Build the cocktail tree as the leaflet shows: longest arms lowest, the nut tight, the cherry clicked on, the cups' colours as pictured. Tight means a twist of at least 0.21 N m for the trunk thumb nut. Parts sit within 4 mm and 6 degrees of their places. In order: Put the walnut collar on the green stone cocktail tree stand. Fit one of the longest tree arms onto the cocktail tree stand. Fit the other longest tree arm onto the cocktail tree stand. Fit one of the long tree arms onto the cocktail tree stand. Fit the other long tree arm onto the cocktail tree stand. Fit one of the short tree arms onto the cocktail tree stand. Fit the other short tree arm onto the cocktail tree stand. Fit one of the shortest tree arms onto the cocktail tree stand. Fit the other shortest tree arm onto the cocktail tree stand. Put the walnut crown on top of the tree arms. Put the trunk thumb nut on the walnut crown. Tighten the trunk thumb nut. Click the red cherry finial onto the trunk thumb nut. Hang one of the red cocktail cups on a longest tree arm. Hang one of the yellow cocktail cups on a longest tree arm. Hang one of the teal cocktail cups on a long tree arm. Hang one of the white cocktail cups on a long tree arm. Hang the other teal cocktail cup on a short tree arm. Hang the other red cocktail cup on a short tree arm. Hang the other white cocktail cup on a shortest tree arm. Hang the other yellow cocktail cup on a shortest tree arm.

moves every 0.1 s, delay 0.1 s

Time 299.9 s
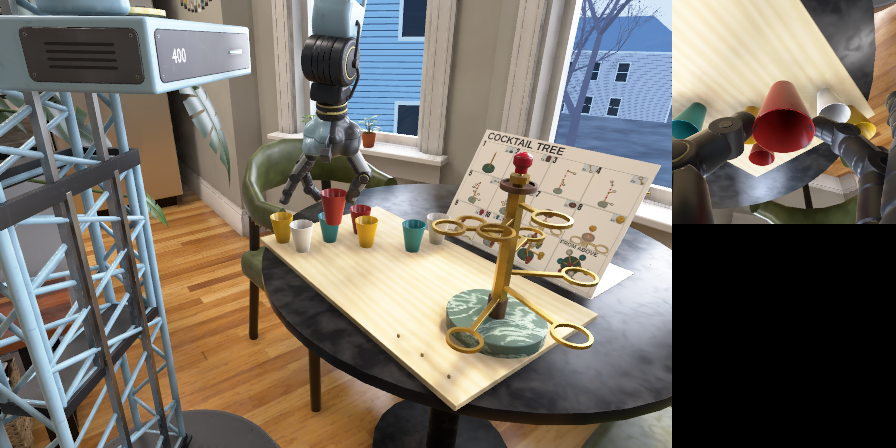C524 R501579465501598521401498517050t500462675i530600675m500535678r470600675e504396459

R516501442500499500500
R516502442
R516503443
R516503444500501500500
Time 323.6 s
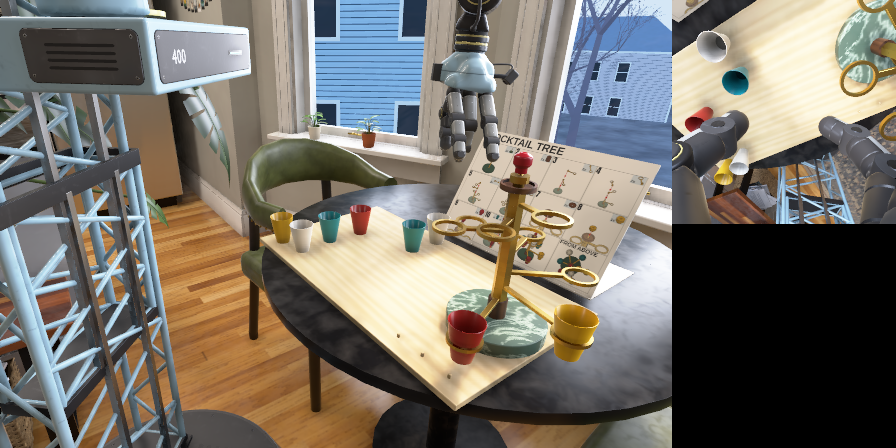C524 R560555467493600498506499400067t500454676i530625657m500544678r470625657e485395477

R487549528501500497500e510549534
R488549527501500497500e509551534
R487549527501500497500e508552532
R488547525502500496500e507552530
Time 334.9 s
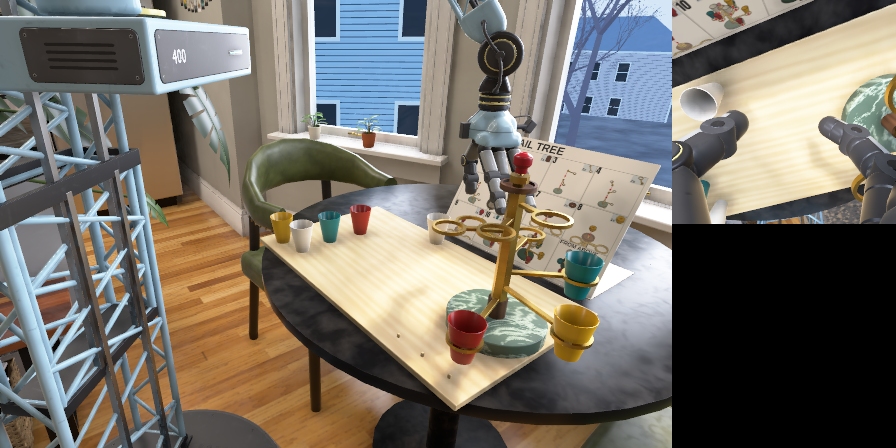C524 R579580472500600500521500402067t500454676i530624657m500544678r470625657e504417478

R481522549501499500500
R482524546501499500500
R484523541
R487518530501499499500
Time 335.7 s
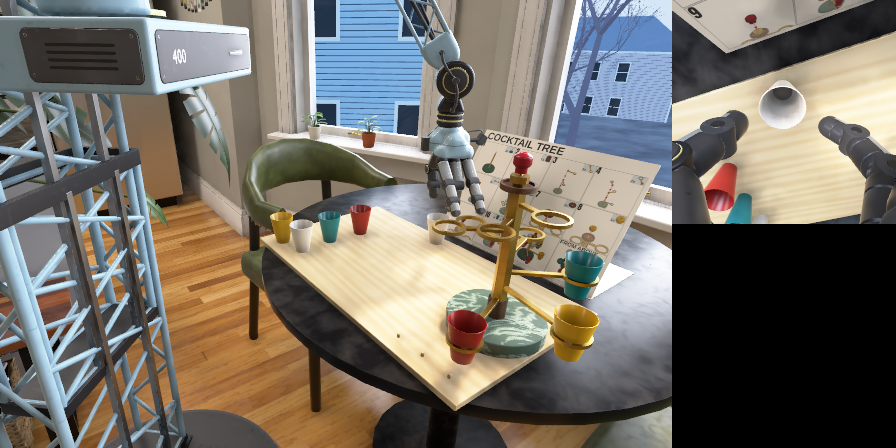C524 R567593501500600500523500403067t500454676i530624657m500544678r470625657e493428494

hold
hold
hold
R500500498500500500500
hold
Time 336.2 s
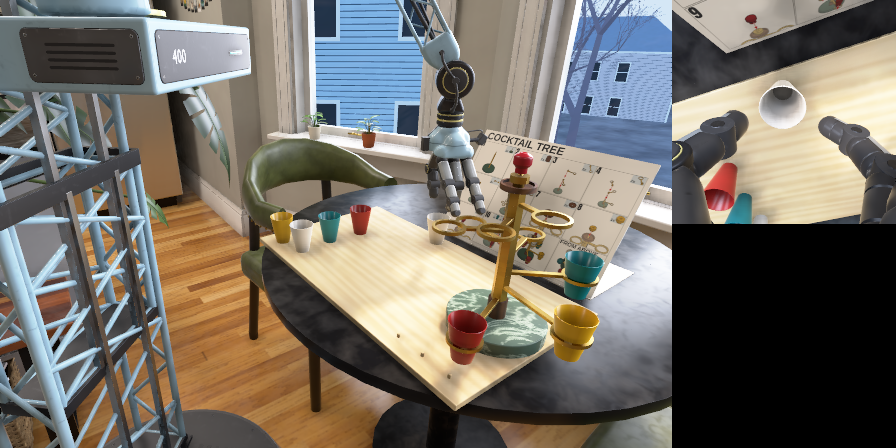C524 R567593501500600500523500403067t500454676i530624657m500544678r470625657e493428494

hold
hold
R499505498
R498511498
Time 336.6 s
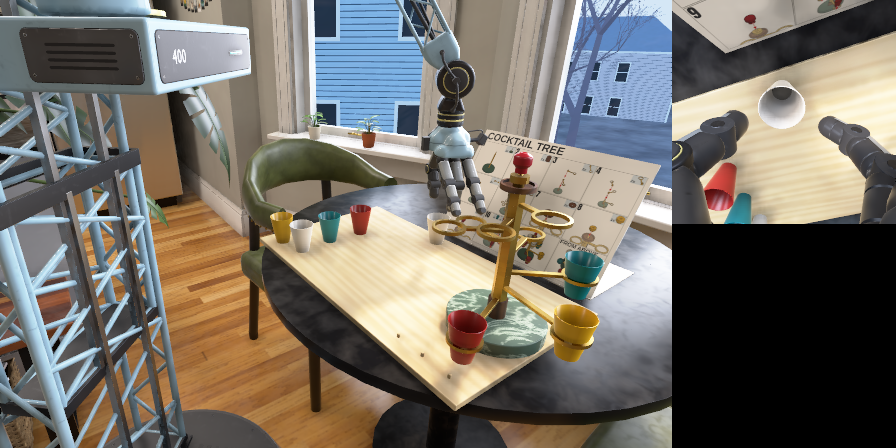C524 R567593500500600500523500403067t500454676i530624657m500544678r470625657e493428495

R497519499
R497523499e505545514
R498523499
R498520499
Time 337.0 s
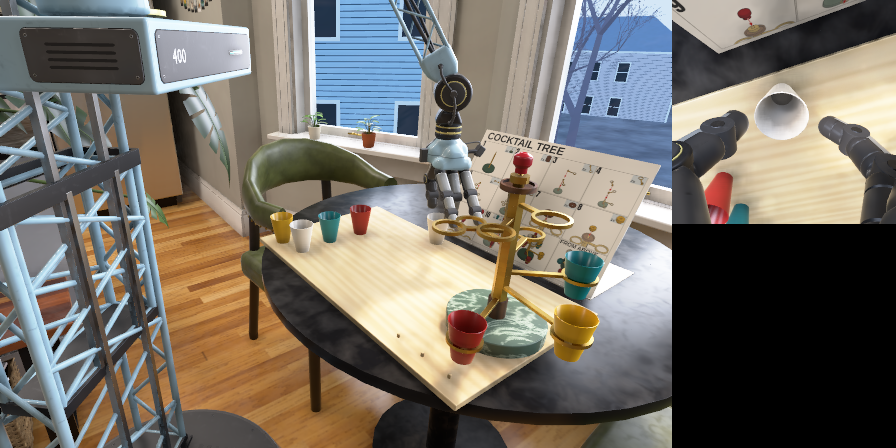C524 R566601500500600500523500403067t500454676i530624657m500544678r470625657e495433495

R499514499
R499509499
R499504499
hold
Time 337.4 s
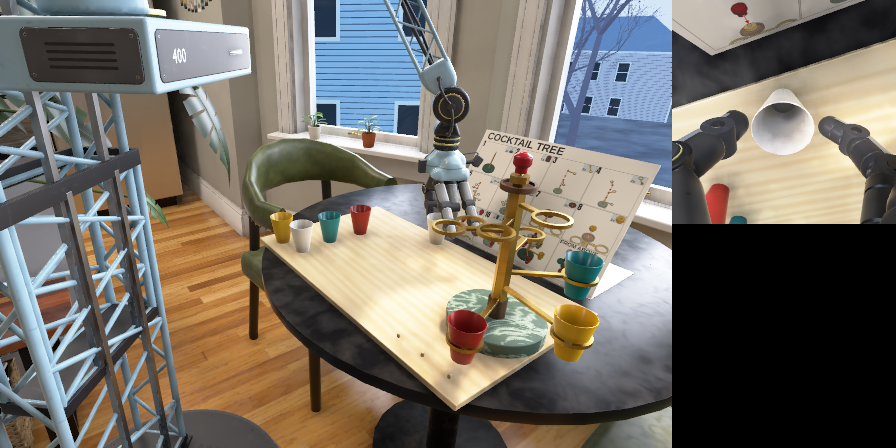C524 R566607501500600500523500403067t500454676i530624657m500544678r470625657e497438496

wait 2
Rt500503500m500497500
Rt500507500m500493500
Rt500510500m500490500
Rt500502500m500498500
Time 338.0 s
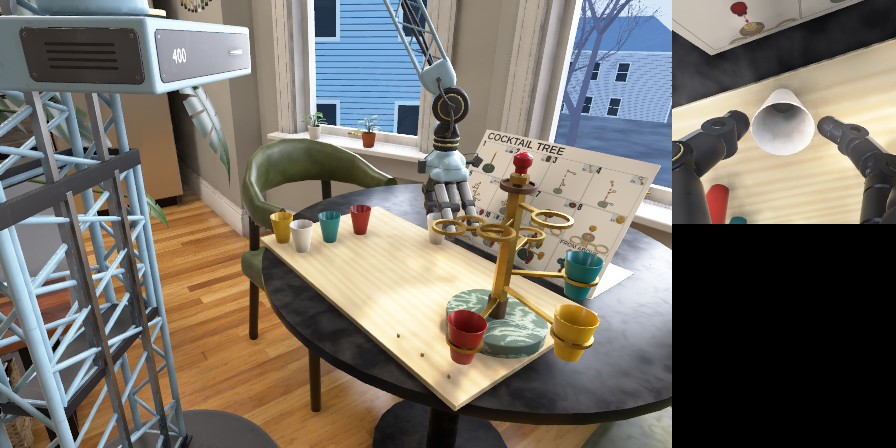C524 R566607501500600500523500403062t500456676i530624657m500542678r470625657e497438496

Rt500505499i500498502m500493499r500496503
Rt500502500i500500499m500497500r500499500
Rt500506499i500498501m500491498r500497503
Rt500509498i500495504m500487497r500494505
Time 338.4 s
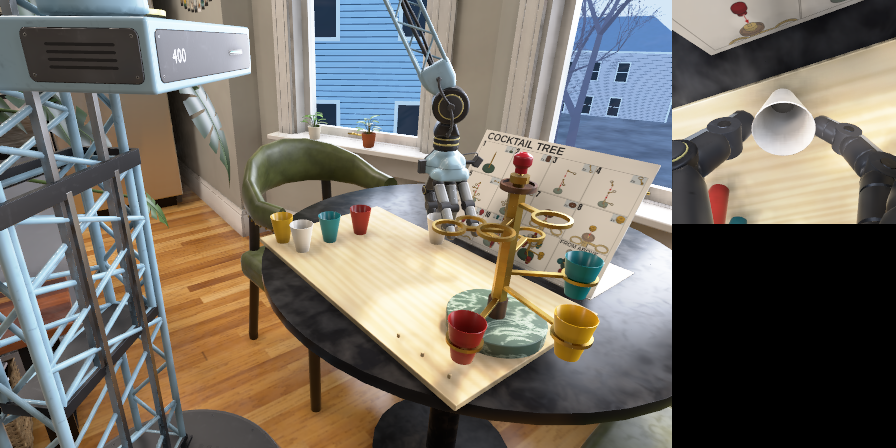C524 R566607501500600500523500403052t500461676i530622659m500536678r470622659e497438496

Rt500510498i500493505m500485497r500492506
Rt500510498i500494505r500492506
Ri500495503r500492506
Ri500498501r500492505
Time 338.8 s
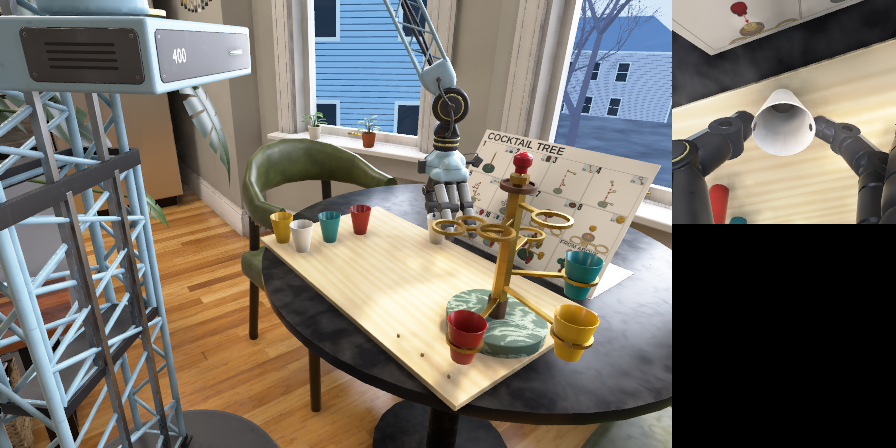C524 R566607501500600500523500403050t500462675i530611668m500535678r470615664e497438496

R499498498r500492505
R499495498i500502499r500492505
R501488497r500492505
R502478494r500492505
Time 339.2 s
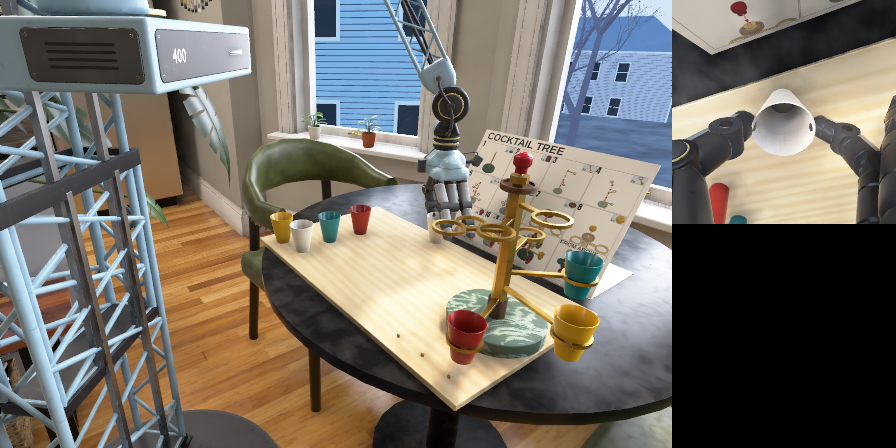C524 R566606500500600500523500403050t500462675i530604673m500535678r470606670e497437495

R505470484r500493504
R509466472501499500500
R514467461e508501493
R517469455500499501500
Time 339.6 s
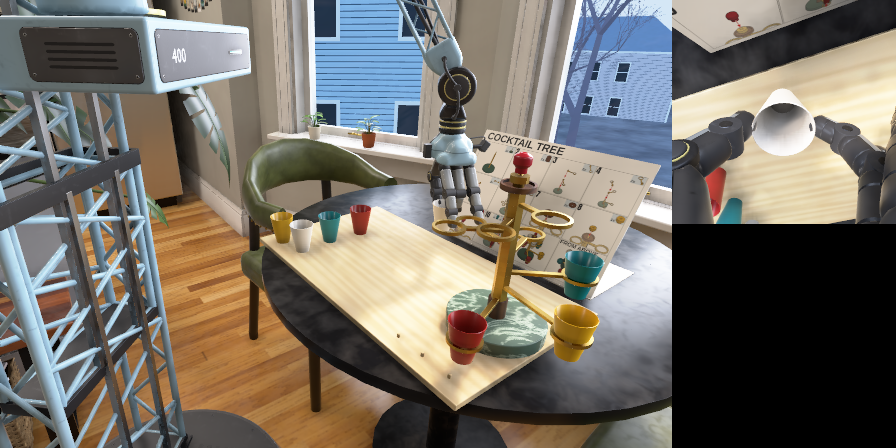C524 R569594495501600500524500403050t500462675i530607671m500535678r470598675e497427491

R517471453500498501500
R518470452
R518471450501499500500
R518471451500498500500
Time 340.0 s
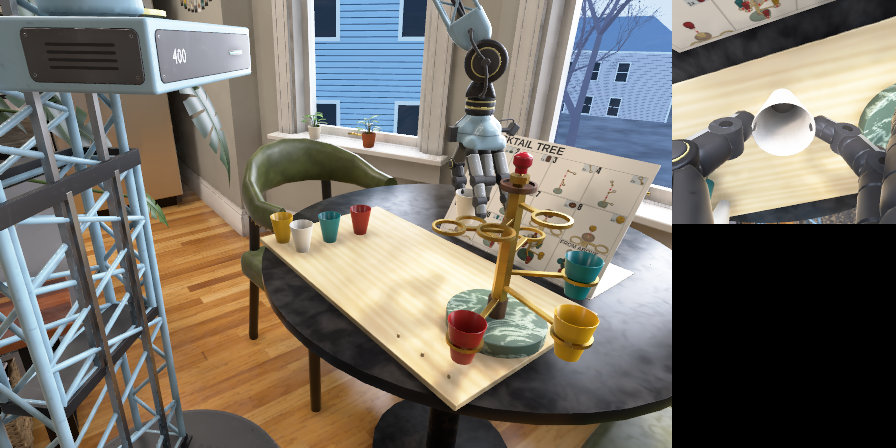C524 R578579473500600500526500404050t500462675i530607671m500535678r470597676e504415477

R518472451500498500500e513509491
R518475450500498500500
R518481451500497500500
R517489450500497500500
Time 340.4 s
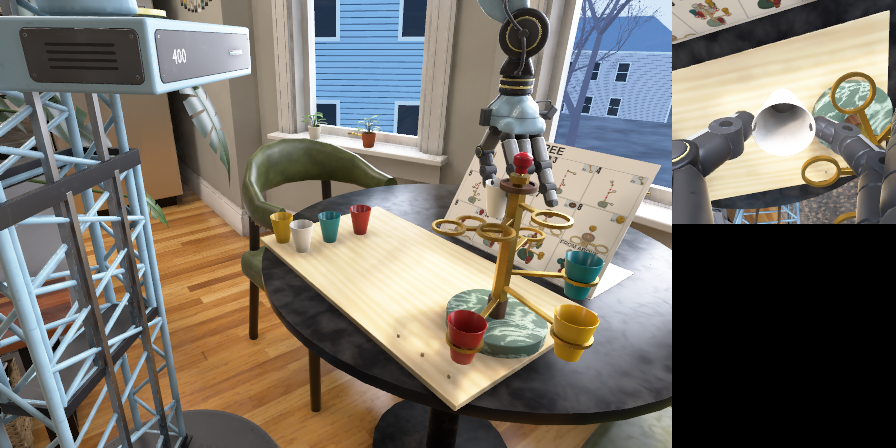C524 R586569455500600500529500404050t500462675i530607671m500535678r470597676e508410469

R514496458500497500500
R510501470501497500500
R505503483
R502502491
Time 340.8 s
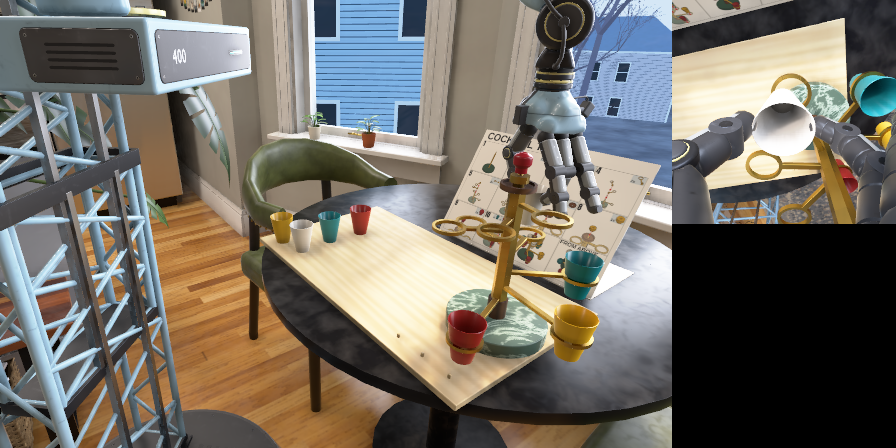C524 R594566438500600501534501406050t500462675i530608671m500535678r470597676e515410457

hold
hold
hold
R499502498
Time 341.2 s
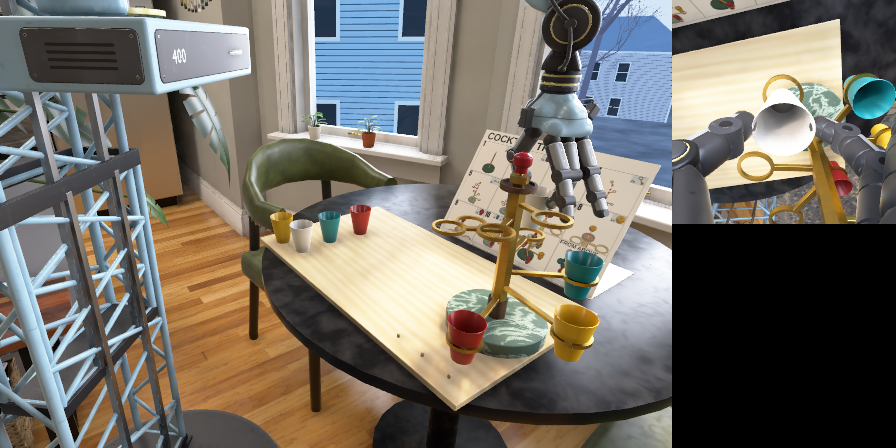C524 R594567437500600501534501406050t500462675i530608671m500535678r470597676e516410456

R499506499
R499512499
R499517499500500500500e509535521
R499520499
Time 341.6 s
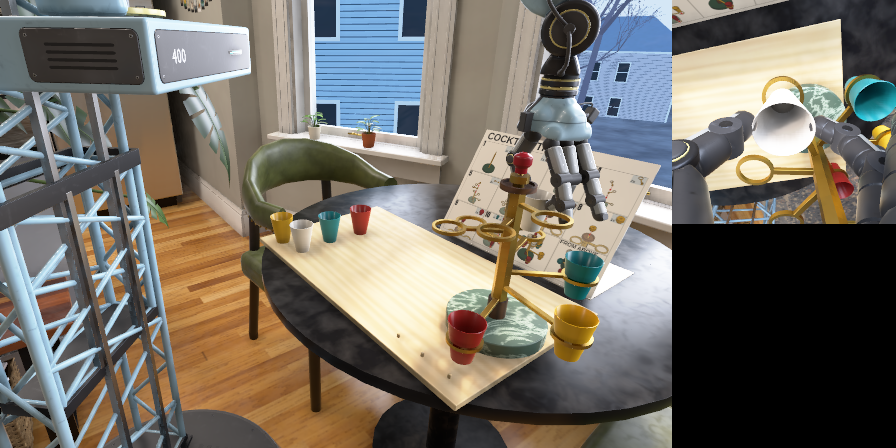C524 R594570437500600500534500406050t500462675i530608671m500535678r470597676e517413457

R499521499
R499519498
R499515498
R498510499
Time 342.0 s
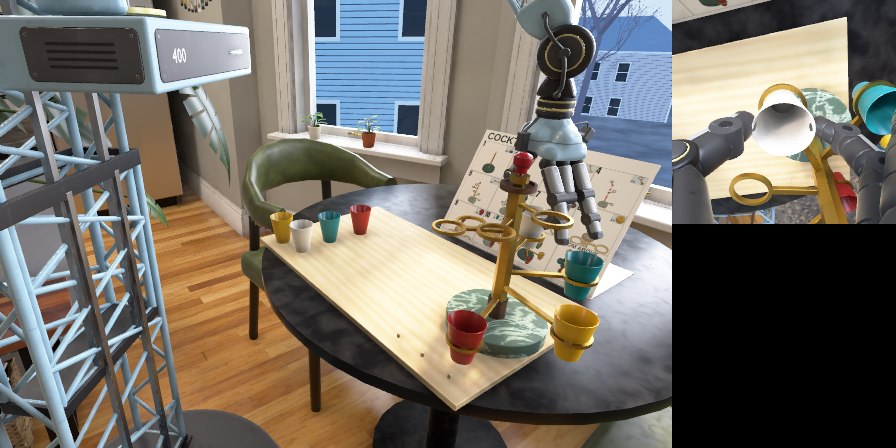C524 R594578437500600500534500406050t500462675i530608671m500535678r470597676e521419457

R498505499
R499502498
hold
hold
